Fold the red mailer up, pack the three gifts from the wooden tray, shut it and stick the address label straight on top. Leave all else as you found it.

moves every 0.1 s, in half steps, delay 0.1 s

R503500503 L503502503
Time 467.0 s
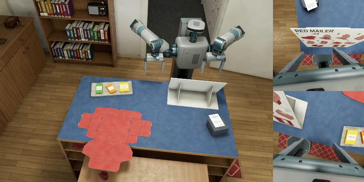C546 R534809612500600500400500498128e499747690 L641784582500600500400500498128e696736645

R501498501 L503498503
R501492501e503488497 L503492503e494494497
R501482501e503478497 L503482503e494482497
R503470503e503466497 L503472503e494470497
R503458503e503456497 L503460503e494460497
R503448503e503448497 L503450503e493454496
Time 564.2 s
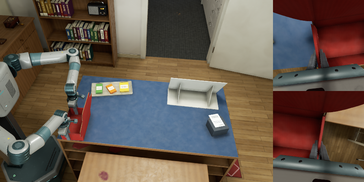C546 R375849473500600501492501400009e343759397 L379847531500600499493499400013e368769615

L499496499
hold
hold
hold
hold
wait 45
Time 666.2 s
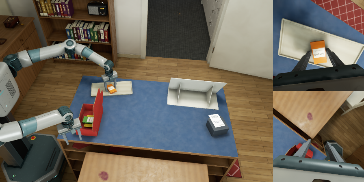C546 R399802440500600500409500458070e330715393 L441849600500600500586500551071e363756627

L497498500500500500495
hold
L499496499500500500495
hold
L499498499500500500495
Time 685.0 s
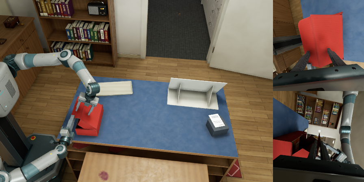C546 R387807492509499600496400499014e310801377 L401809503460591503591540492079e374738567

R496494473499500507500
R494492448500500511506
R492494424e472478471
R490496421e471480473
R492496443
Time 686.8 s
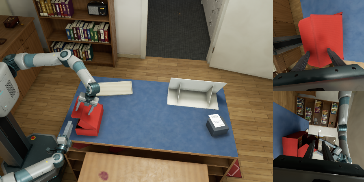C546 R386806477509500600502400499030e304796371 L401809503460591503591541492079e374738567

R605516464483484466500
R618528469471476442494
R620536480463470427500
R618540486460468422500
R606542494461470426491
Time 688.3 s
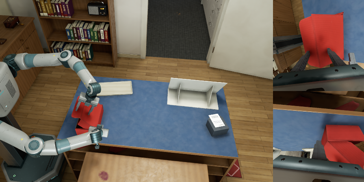C546 R434835492501568574401491510000e351782418 L401809503459591503591541493079e374739566

R471522556e494526500 L479536504496500453500
R473506518 L490526504495500458500
L500514500496500462490
R492498500 L507510499498500463500
L510512502498500460492
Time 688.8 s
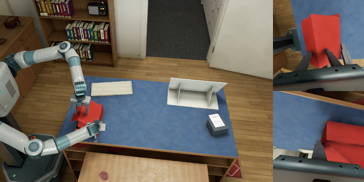C546 R431839501506571571400500508000e350786417 L398815504489599501599511492064e373730579

L507518501496500456500
L501522501496500453493
L497528503496500453500
L494532503498500455500
L491534503498500458500e495482477
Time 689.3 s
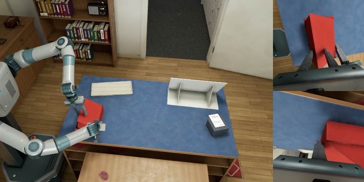C546 R431839501506570571400500508000e350786417 L398820504524597498597476493050e370721582

L490534501498500463500
L493524501497500475500
hold
L501504501500500494497
L501502501501500499496
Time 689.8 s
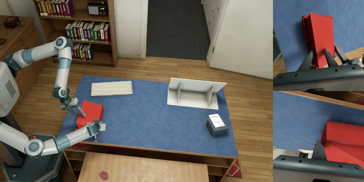C546 R431839501506570571400500508000e350786417 L397825504540591496591459493048e369720579

L501502501501500499490
hold
L499502501500498500508
hold
hold
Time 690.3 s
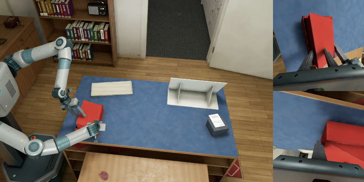C546 R431839501506570571400500508000e350786417 L397825504541591497591459493048e369720579

hold
L501500501500500503512
L491508503503500523500
L479518504504500544500
L472522502504500555500
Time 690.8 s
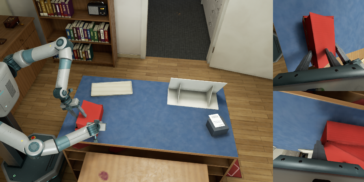C546 R431839501505570571400500507000e350786417 L396826504534594498594466493060e370720579

L472524502502500557500
L479524501502500545500
L484526501502500531500
L490524501
L493520501
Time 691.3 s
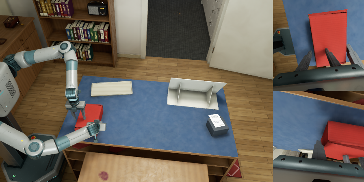C546 R431839501505570571400500508000e350786417 L393831504502600500600498493060e373730581

L496512501500500503500
hold
hold
hold
R507472493 L500466506500500500495
R513444482 L505430514500500500487
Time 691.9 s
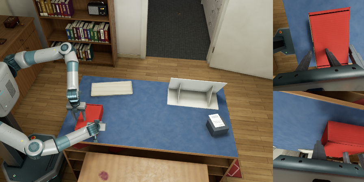C546 R431839501505570571400500508000e350786417 L392833504500600500600500493060e373732581

R516416462 L525402540e484450538
R509406446499500499510 L543402570500500500493
R497414425497506486509 L562420598
R484428415496514473506 L574442613499500501492
R473450409493524459500 L571462610
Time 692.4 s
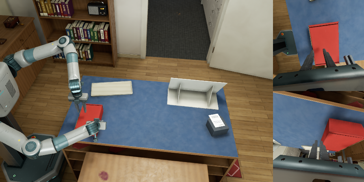C546 R433823491510571570401504509008e346777405 L401815516501600500600499493032e369724595

R466462416494528450500 L565470598
R463470425492530446509 L556476586503500500496
R464474432494528448500e404486393 L546480573e493504530
R465478439495526452500e412490413 L536484560e494500520
R467480440496524453509 L531486548
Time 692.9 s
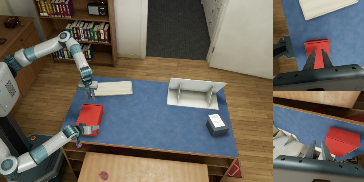C546 R427816473549564559413540528025e325774378 L414810536500600500600500492028e367724606

R467482443495524452500e417542444 L522490534
R468480442495524452500e414578458 L512494521
R470480440494526450500 L503496509
R472478440493526453506
R478482452495520463500
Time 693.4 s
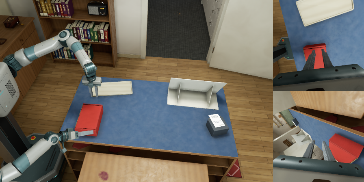C546 R420813462575546547435566539034e310784369 L418808541500600500600500493028e366725608

R485486464496516473500
R489490474496512479500
R489492483497510480500e467564512
R489490483497510480500e460598528
R490494481499508484500e460600533
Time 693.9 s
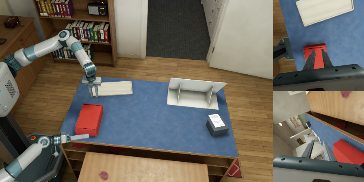C546 R417810454588530536456579543040e299796368 L418808541500600500600500493028e366724607

hold
hold
hold
R499498501500502500500
hold
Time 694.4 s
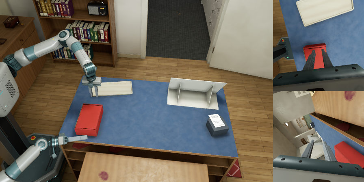C546 R416809451591524532463582543040e293809372 L418808541500600500600500493028e366724607

hold
hold
R484466504e503504503
R472432505e506492497
R456394507
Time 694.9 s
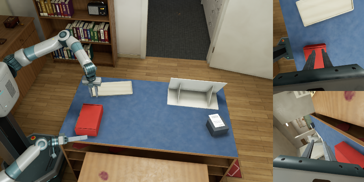C546 R415808451592525532463582544040e293809372 L418808541500600500600500493028e366724607

R450374506
R446364508
R443362508e527426476
R443362508e530420479
R443360508e533416482
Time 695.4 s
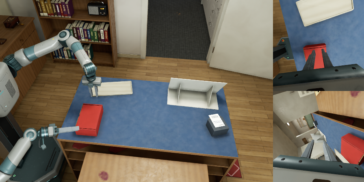C546 R405783452592525532463582544040e297799368 L418808541500600500600500493028e366724607

R443360508e537416489
R445364509e540416495
R450378509e535424496
R459402507
R473436507
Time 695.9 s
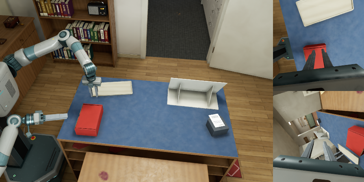C546 R393752454592525532463582544040e305778365 L418808541500600500600500493028e366724607

hold
hold
hold
R499498501
hold
B500501500
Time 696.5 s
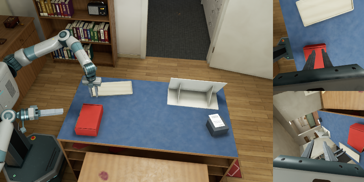C546 R391747454592525532463582544040e306775365 L418808541500600500600500493028e366724607

B500504499
B500509498
B500515498
B499520497
B499525496
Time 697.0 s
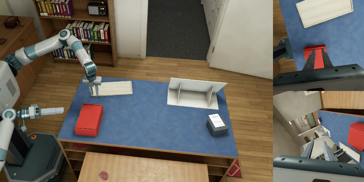C546 R391747457592524532463582544040e306776368 L418808544500600501600500492028e367724610

B499530495
B499534495
B499538494
B500543493
B499547492
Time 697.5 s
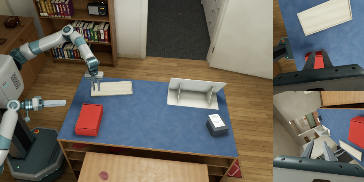C546 R391747472592524530464582545040e305776384 L420808558500600501600500490028e370724625

B499551492
B499555491
B499558490
B499561490
B500564490
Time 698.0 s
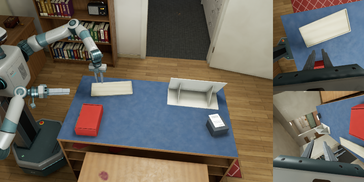C546 R392747496593524527465582546040e303776410 L424808581500600501599500487028e376724648

B500567489
B500570488
B501572487
B502573486
B502574486
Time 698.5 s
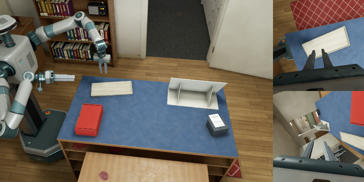C546 R394746527594524523468582547040e304776444 L429807611500600501599500483028e385725679

B501575487
B500576487
B499576488
B497576489
B495576490
